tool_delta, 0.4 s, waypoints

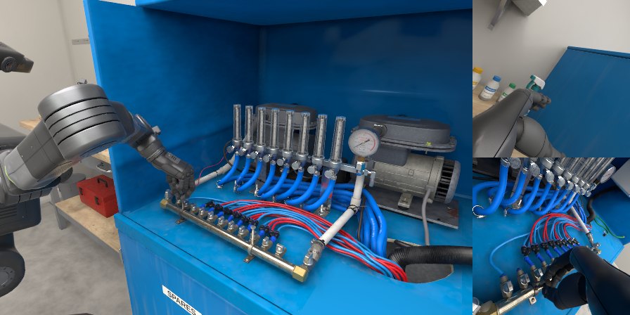R -161 378 716, 0 100 1, 100 1 -3, 2, tips 15 37 124, 24 58 126, 6 51 124, -10 42 57, -21 40 52. L -424 174 1138, 84 15 -53, -55 27 -79, 96, tips 15 12 123, 21 -106 124, 4 -106 125, -13 -107 122, -28 -104 102. Camera 1315, 0 34 94, 100 0 0

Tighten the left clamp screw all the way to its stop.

R500501500500499422498t501516494i498489496m500499499r499501498l500500499 L500500501500500500500
